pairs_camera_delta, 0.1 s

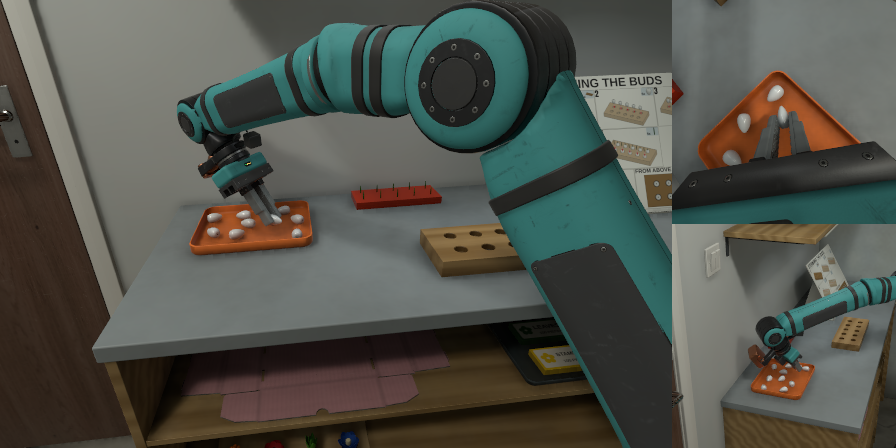R -128 -15 779, 53 84 13, -45 40 -80, 15. Camera 1155, -3 -90 -43

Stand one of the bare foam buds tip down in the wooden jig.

position x=+57 y=-24 z=-16 rotation rx=+4.0 ry=+0.6 rz=+7.7 grip=-1
